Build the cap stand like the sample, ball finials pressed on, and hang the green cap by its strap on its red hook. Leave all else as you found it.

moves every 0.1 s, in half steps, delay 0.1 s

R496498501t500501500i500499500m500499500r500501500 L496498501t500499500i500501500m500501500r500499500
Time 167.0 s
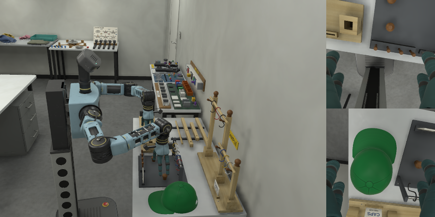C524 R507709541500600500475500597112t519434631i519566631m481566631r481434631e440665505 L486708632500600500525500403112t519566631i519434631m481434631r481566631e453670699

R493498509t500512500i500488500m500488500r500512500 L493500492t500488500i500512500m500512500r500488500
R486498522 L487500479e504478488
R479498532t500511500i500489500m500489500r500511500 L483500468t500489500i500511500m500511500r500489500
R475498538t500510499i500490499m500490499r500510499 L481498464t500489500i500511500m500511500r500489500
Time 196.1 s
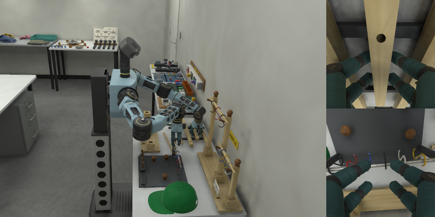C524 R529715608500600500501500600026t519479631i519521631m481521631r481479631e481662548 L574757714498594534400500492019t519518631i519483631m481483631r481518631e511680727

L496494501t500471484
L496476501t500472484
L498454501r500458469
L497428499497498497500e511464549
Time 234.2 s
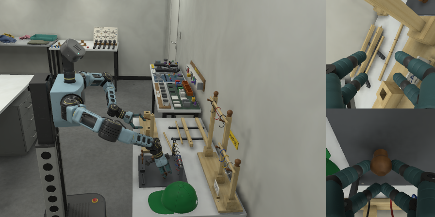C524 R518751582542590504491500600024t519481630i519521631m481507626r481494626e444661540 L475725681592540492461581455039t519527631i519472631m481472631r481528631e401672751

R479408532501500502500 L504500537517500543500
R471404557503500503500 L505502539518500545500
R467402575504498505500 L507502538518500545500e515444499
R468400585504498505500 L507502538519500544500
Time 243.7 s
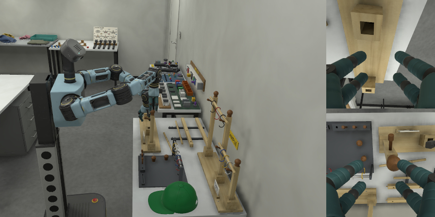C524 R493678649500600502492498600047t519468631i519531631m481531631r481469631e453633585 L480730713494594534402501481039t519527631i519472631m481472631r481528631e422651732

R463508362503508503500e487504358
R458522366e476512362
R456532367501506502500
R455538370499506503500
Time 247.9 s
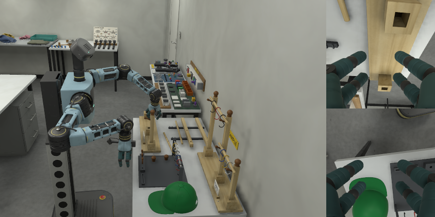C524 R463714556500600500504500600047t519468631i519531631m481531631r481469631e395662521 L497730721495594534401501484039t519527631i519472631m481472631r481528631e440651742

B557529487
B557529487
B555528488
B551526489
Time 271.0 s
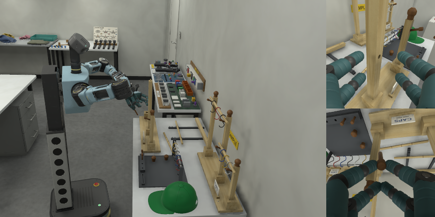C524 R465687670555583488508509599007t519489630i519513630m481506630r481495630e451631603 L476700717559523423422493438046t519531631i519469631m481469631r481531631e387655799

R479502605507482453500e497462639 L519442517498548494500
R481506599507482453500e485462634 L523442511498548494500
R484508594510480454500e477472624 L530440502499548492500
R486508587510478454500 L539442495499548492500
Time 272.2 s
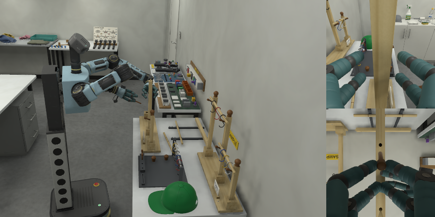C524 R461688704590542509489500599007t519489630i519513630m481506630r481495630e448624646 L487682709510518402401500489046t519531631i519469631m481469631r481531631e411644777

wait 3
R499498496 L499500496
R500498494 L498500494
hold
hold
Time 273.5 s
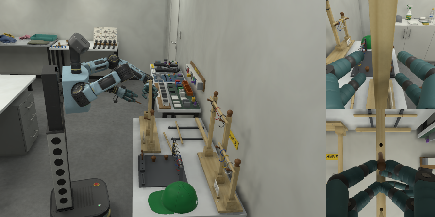C524 R461688704590542510489500599007t519489630i519513630m481506630r481495630e448624646 L487682709511517402401500489045t519531632i519469631m481470631r481530631e411644777

R544518506 Lt500488500i500512500m500513500r500488500
R551516506 Lt500493498i500510497m500511497r500490497
R539508503 Lt500483492i500524489m500524488r500476489
R522504501502500499500 L497500499t500480490i500529485m500529485r500472485
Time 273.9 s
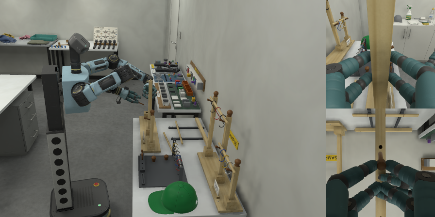C524 R467690705590542509490500599007t519489630i519513630m481506630r481495630e450625645 L487683709511517402401500489021t519518632i519481631m481481632r481518631e411644778

R506500498 Lt500479490i500530484m500531483r500470484
Lt500474486i500537476m500538476r500463477
L497500499t500473485i500540474m500540473r500461474
hold
Lt500473485i500540473
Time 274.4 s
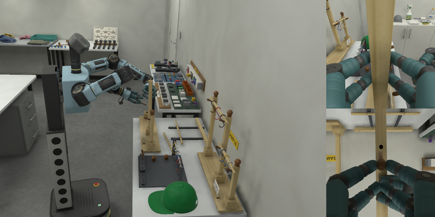C524 R470691705590542510490500599007t519489630i519513630m481506630r481495630e450626643 L487683709511518402401501489017t519516630i519483630m481483630r481516630e411644778

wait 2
R499506498500496500500
R501512497503494501500
R506516498503494501500
R508516497
R508512499e502502499
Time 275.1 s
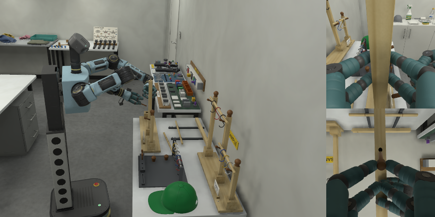C524 R471693705590542512487499599007t519489630i519513630m481506630r481495630e451626643 L487683709511518402401501489017t519516630i519483630m481483630r481516630e411644778

R510508499 Li500540472m500540472r500461473
R511504501
R511502501
R509502501 Lt500472485
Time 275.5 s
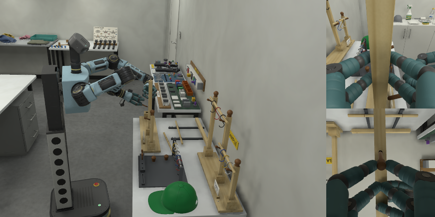C524 R472694705590542513487499599007t519489630i519513630m481506630r481495630e451627643 L487683709511518402401501489017t519516630i519483630m481483630r481516630e411644778

R508502499 Li500541472m500541472
hold
hold
hold
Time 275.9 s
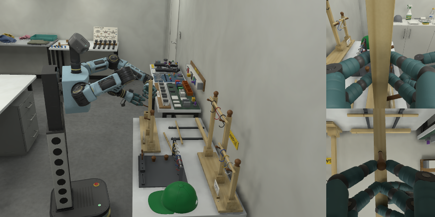C524 R474695706590542513486498599007t519489630i519513630m481506630r481495630e451627642 L487683709511518402401501489017t519516630i519483630m481483630r481516630e411644778

Rt500503499i500494498m500495498r500505498
Rt500501500i500499500m500501500r500501500
Rt500498500i500502500m500502500r500498500
Rt500496500i500504500m500504500r500496500
Rt500489500i500511500m500512500r500485500
Rt500480501i500520500m500521501r500477501
Rt500485501i500514501m500519501
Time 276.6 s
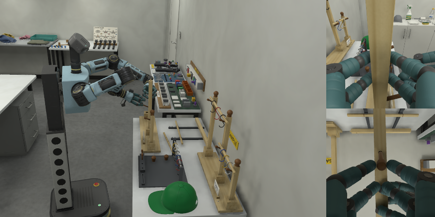C524 R474695705590542513487498599017t519484630i519517631m481511630r481490630e451627642 L487683709511517402401501489017t519516630i519483630m481483630r481516630e411644778

Rt500491500i500508500m500514500
Rm500507500r500494500
hold
hold
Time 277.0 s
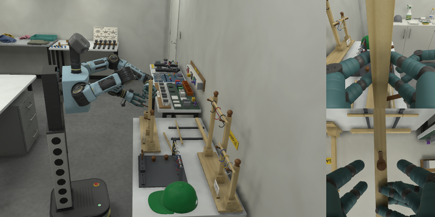C524 R474695705590542513487498599045t519470631i519531631m481530631r481471631e451627642 L487683709511517402401501489017t519516630i519483630m481483630r481516630e411644778

Rr500499500
R500504500498502501500
R503512501498504501500
R511526502497506499500
R522538503
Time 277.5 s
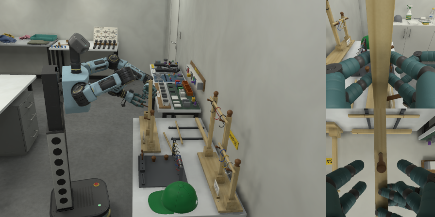C524 R474695706590543512487499599045t519469631i519531631m481531631r481469631e451628643 L487683709511518402401501489017t519516630i519483630m481483630r481516630e411644778

R537546504
R553546505
R559540505e508520499
R556532504
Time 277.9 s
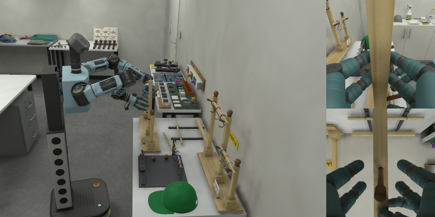C524 R481703707590542509490500599045t519469631i519531631m481531631r481469631e452632645 L487683709511518402401501489017t519516630i519483630m481483630r481516630e411644778

R546524503
R535516503
R528512501
R523510500
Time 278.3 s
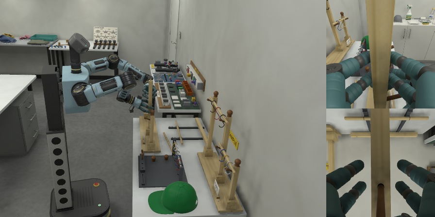C524 R489707707590542509490500599045t519469631i519531631m481531631r481469631e453635645 L487683709511517402401501489017t519516630i519483630m481483630r481516630e411644778

R522510501 Lt500473486i500540472m500540472
R523510500
R525510500
R525510500
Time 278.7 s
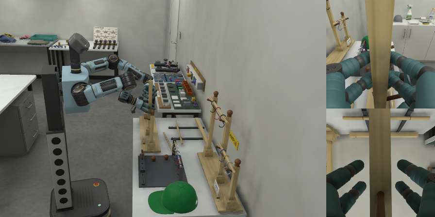C524 R492709708590542510489500599045t519469631i519531631m481531631r481469631e454636645 L487683709511518402401501489017t519516630i519483630m481483630r481516630e411644778

R521508499
hold
hold
hold
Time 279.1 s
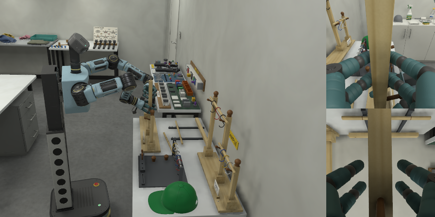C524 R493710708590542510489500599045t519469631i519531631m481531631r481469631e454637645 L487683709511518402401501489017t519516630i519483630m481483630r481516630e411645777

R506502498
R499498498
R490494497
R477488495
R451476494e493480504
R425464490e489472506
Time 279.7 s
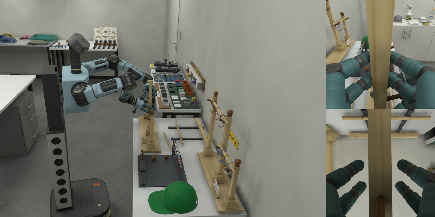C524 R492709708590542510489500599045t519469631i519531631m481531631r481469631e454637645 L487683709511517402401500489017t519516630i519483630m481483630r481516630e411644778

R399452488e486466509
R389448485e485468512
R398452486
R418460490
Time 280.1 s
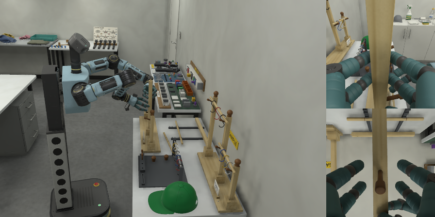C524 R478702706590542510489500599045t519469631i519531631m481531631r481469631e452632646 L487683709511517402401501489017t519516630i519483630m481483630r481516630e411644778

R449476492
R473488496
hold
hold
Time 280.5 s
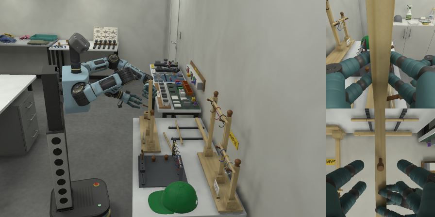C524 R468698705590542510489500599045t519469631i519531631m481531631r481469631e451629647 L487683709511517402401501489017t519516630i519483630m481483630r481516630e411644778

hold
R490514491499502509500t500505500i500495500m500495500r500505500
R481532483498504518500
R469558472495506529500t500505500i500495500m500495500r500506500
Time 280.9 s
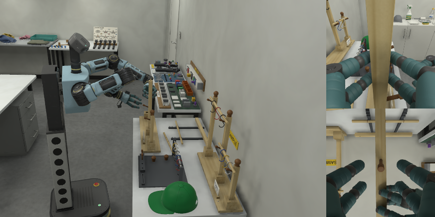C524 R467699705589544509490500599042t519471631i519529631m481529631r481471631e451630647 L487683709511517402401501489017t519516630i519483630m481483630r481516630e411644778

R462576462496508537500t500505500i500495500m500495500r500506500
R458586453494508544500t500505500i500495500m500495500r500505500e521536469
R460586444495510548500t500501500i500499500m500499500r500502500
R467582435496510550500t500504499i500493498m500493498r500507498
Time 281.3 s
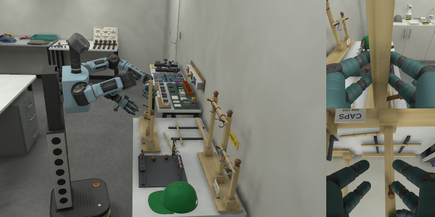C524 R461711699578562504494501600030t519477631i519524631m481523631r481477631e454635644 L487683709511517402401501489017t519516630i519483630m481483630r481516630e411644778

R474576424496510550500t500500501i500499500m500499500r500501500
R486568410496508550500t500503500i500495499m500495499r500506499
R496562396496506550500t500506499i500491498m500491498r500509498
R510552382497504547500t500501500i500500501m500500501r500499501e498506346
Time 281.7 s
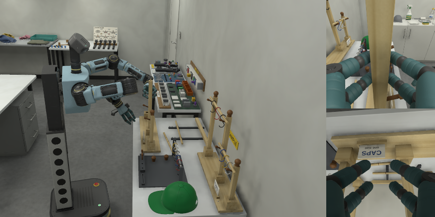C524 R457724686558582499499502600025t519479631i519520630m481520630r481481631e457640632 L487683709511517402401501489017t519516630i519483630m481483630r481516630e411644778

R522542374499504545500t500499500i500502501r500496501e481514327
R535530369500502542500e458526309
R544524369501500540500t500498500e435546306 Lt499474486i501541471
R554518369502498535500e417558326
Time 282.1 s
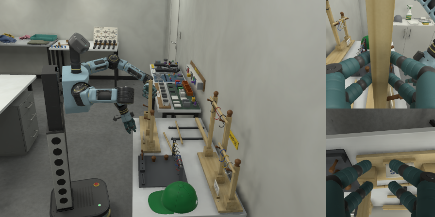C524 R460732665535594498499502600024t519480631i519520631m481520631r481480631e455643605 L487683709511517402401501489017t519516630i519483630m481483630r481516630e411644778

R563516370500498532500m500501500e413548359
R570516372500496530500e419542393
R573516375499494528500e432530424
R577520378499492528500
